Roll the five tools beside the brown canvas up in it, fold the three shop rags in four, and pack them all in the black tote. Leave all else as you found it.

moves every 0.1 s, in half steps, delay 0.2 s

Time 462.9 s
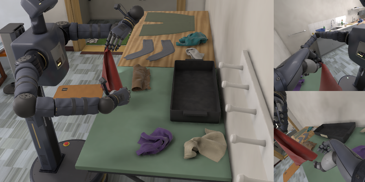C533 R465695554462545581590500543038t515521624i521573626m504574625r488575622l472577609e390657478 L458651589448585494534527590000t514450622i522445627m503452625r487453622l473451609e464663669

R489502530498488500500i500501500
R492502517
R497500505
hold
hold
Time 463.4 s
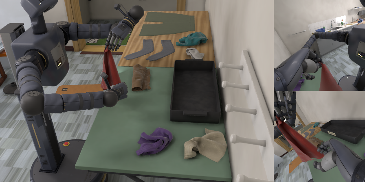C533 R461696562454547575585500552038t515520624i521573626m504574625r488574622l472576609e394656479 L458651589448585494534527590000t514450622i522445627m503452625r487453622l473451609e464663669

hold
hold
hold
R494502509m500499500e502492500
R486506518i500499500m499500500r500499500l500499500e500492500
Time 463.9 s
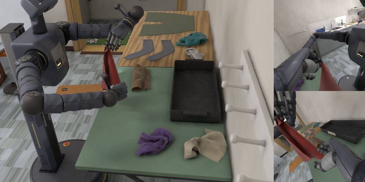C533 R461696562454547575585500552038t515520624i521573626m504574625r488574622l472576609e394656479 L458651589448585494534527590000t514450622i522445627m503452625r487453622l473451609e464663669

R480512526t500505499i500496499m500499499
R477516532t500502500i500498500m500498500r500498500l500498500
R479516532t501507499i500496499
R479516532t500501501i500498501m500498501r500497500l500497500
R481516531i500499500m500500501r500496500l500496500
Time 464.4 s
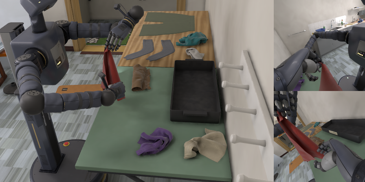C533 R457699568454547575585500552033t515523624i521570625m504572625r488572622l472574609e394656479 L458651589448585494534527590000t514450622i522445627m503452625r487453622l473451609e464663670

R482514527t500510498i500494499m500496499r500494500l500494500
R485512521t500503500i500497500m500496500r500497500l500497500
R490510516t501508498i500496499m500497499r500498500l500498500
R496506509t502519494i499489497m500494498
R497502504502500498500t500501500i500499500m500499500
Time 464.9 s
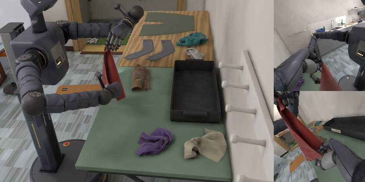C533 R453702575454547575585500552021t515531623i521565625m504568625r488567622l472569609e395657479 L458651589448585494534527590000t514450622i522445627m503452625r487453622l473451609e464663670

Rt500506498i500496499m500497499
R500498500500500500500t499487504i501507502m500501501
hold
hold
hold
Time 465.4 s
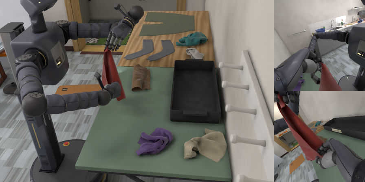C533 R452703576454547576585500552010t516537622i521560624m504564624r488566622l472568609e395658480 L458651589448585494534527590000t514450622i522445627m503452625r487453622l473451609e464663669

Rt500506500i500495500m500496500r500495500l500495500
hold
Rt500506500i500495500m500496500r500495500l501494500
Rt500505500i500495500m500496500r500495500l501494500
Rt499505500i500495500m500496500r500495500l500495500
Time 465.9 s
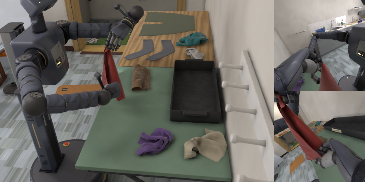C533 R452703576454547575585500552011t516535625i521560625m504561625r488561622l472563609e395658480 L458651589448585494534527590000t514450622i522445627m503452625r487453622l473451609e464663669

Rt499505500i500494500m500495500r500495500l500495500
Rt500505500i500494500m500495500r500494500l500495500
Rt500506500i500494500m500495500r500495500l500495500
Rt500506500i500494499m500495500r500494500l500495500
Rt500507499i499493498m500495500r500494500l500495500
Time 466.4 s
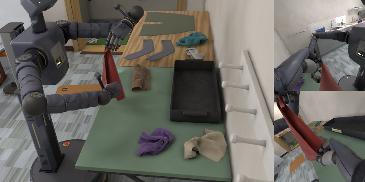C533 R452703576454547575585500552000t515540625i522554626m504554625r488553622l472555609e395658480 L458651589448585494534527590000t514450622i522445627m503452625r487453622l473451609e464663669

Rt500504499m500495500l500496500
Rt501506498i499495498m500498499
Rt502521493i499488496m501496497
Rt504536485i498481492m501493495
Rt506546476i496475488m501489494
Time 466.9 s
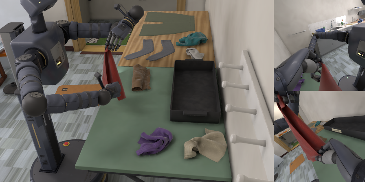C533 R452703576454547575585500552000t514540626i522553626m504551626r488547622l472549609e395658480 L458651589448585494534527590000t514450622i522445627m503452625r487453622l473451609e464663669

hold
hold
Rt506540477
hold
hold
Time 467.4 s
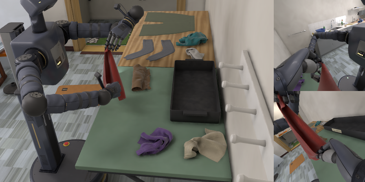C533 R452703576454547575585500552000t514547625i523553626m504551625r488547622l472549609e395658480 L458651589448585494534527590000t514450622i522445627m503452625r487453622l473451609e464663670

hold
hold
hold
hold
hold
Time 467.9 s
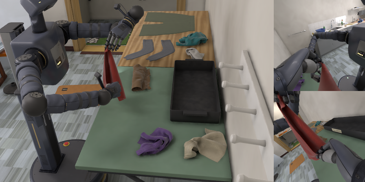C533 R452703576454547575585500552000t514547625i523553626m504551625r488547622l472549609e395658480 L458651589448585494534527590000t514450622i522445627m503452625r487453622l473451609e464663669

hold
hold
hold
hold
hold
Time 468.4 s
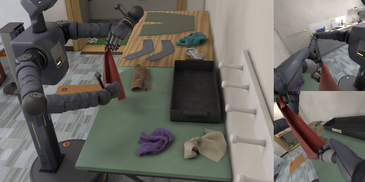C533 R452703576454547575585500552000t514547625i523553626m504551625r488547622l472549609e395658480 L458651589448585494534527590000t514450622i522445627m503452625r487453622l473451609e464663669

hold
hold
hold
hold
hold
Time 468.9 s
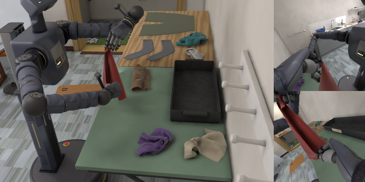C533 R452703576454547575585500552000t514547625i523553626m504551625r488547622l472549609e395658480 L458651589448585494534527590000t514450622i522445627m503452625r487453622l473451609e464663669

hold
hold
hold
hold
hold
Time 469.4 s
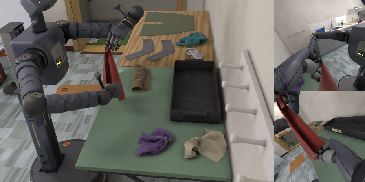C533 R452703576454547575585500552000t514547625i523553626m504551625r488547622l472549609e395658480 L458651589448585494534527590000t514450622i522445627m503452625r487453622l473451609e464663669

R505498497500510500500 L504500511500490498500
R511496494502520500500 L512500521501480496500
R516492491502528498500 L516500532501472496500
R518488492502534498500 L519502537501466494500
R521488490502536498500 L521504537499464494500
R521488490502536498500e475482493 L521506535499464494500
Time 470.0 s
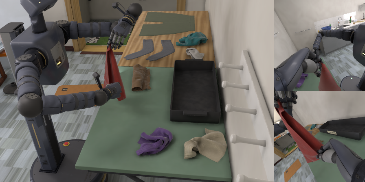C533 R456701574470546584594498535000t514547625i523552626m504551625r488547622l472549609e389657478 L461652595453587485516525595000t514450622i522444627m503452625r487453622l473451609e463664681

R521488488502536498500 L522506533501464494500
R519488490500536498500 L520508531502464492500
R516490491502536500500 L519510528500462492500
R516484491500534498500 L519508526499462494500
R518484494494530499500e500476502 L519510525501464494500
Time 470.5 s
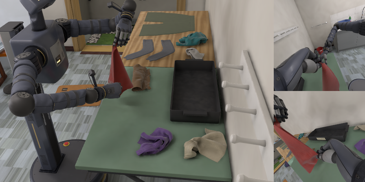C533 R462698572497545589600497505000t514547625i523552626m504551625r488547622l472549609e384654476 L467653602464589473488525596000t514450622i522444627m503452625r487453622l473451609e459664695

R518482494488522499500e509462506 L520514523504464493500e481496543
R518482494480516500500e516446510 L520516521504464493500e479490543
R520476494476512499500e521436515 L521518519504464493500
R518480494475512501500e523440517 L521526519505464495500
R520478494476512499500e521444519 L521526517505462495500
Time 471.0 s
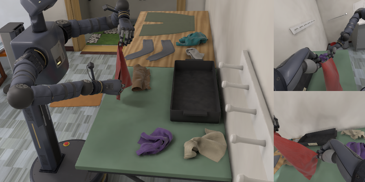C533 R468693569518556581598494483000t514546625i523552626m504550625r488547622l472549609e386643478 L474658608483592464455525586000t514450622i522444627m503452625r487453622l473451609e452664710

R518478494474512499500e518448520 L519528514504462493500t506470481
R515478495473510501500e518454522 L518530514504464493500
R513476497475510501500e516458520 L516528514506464493500
R511478496476510499500e518462520 L514528513505464495500
R509478496472508498500e518462522 L510526510505464495500
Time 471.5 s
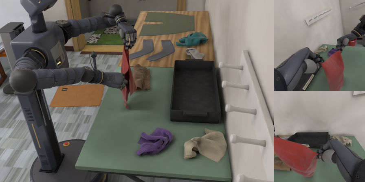C533 R473688567525573564596489474000t515547625i523553626m504550625r488547622l472549609e391629483 L480666612501594465430525567000t514450622i522444627m503452625r487453622l473451609e448663716

R509478498467504499500e519462526 L508526510507464495500
R508480500463502500500e519466526 L507524508507464495500
R508480500463500500500e521472525 L507522508507466497500
R506480499463498500500e524480521 L507522508509466498500
R504480499463498500500e525484519 L507520508509466496500
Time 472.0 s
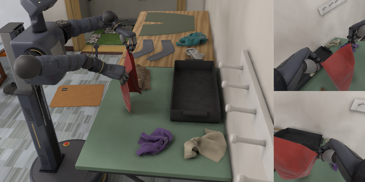C533 R475684565528587541595481475000t515547624i523553627m504550625r488547622l472549609e395621488 L482672615514595472414525544000t514450622i522444627m503452625r487453622l473451609e449663715

R502484498465498501500e525488519 L503520505507468495500
R502486500469498500500e522488521 L502518502507470497500
R502488500475498501500e518484520 L502514502504476499500
R502490500482500500500 L502510502504484499500
L500506502504492499500
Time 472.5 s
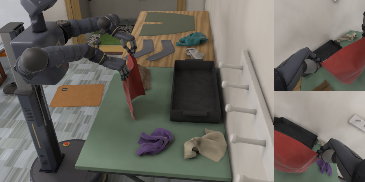C533 R476680564527595512595475484000t514548624i523553627m504550625r488547622l472549609e401617494 L484677617523596484405526519000t514450622i522444627m503452625r487453622l473451609e454662708

L498502500502496500500
hold
L500500500500500500500
hold
hold
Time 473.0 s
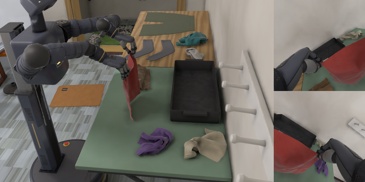C533 R476679564527596507595474485000t514548624i523553627m504551625r488547622l472549609e403615496 L484678617524596487404526514000t514450622i522444627m503452625r487453622l473451609e455662705

hold
hold
hold
hold
hold
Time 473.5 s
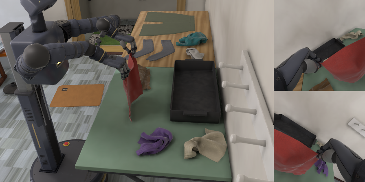C533 R476679564527596507595474485000t514548624i523553627m504551625r488547622l472549609e402615496 L484678617524596487404526514000t514450622i522444627m503452625r487453622l473451609e455662705

hold
hold
hold
hold
hold
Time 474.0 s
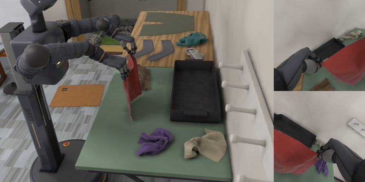C533 R476679564527596507595474485000t514548624i523553627m504551625r488547622l472549609e402615496 L484678617524596487404526514000t514450622i522444627m503452625r487453622l473451609e455662705

hold
hold
hold
hold
hold
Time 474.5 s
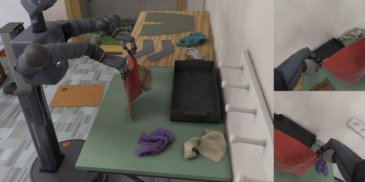C533 R476679564527596507595474485000t514548624i523553627m504551625r488547622l472549609e402615496 L484678617524596487404526514000t514450622i522444627m503452625r487453622l473451609e455662705

hold
hold
hold
hold
hold
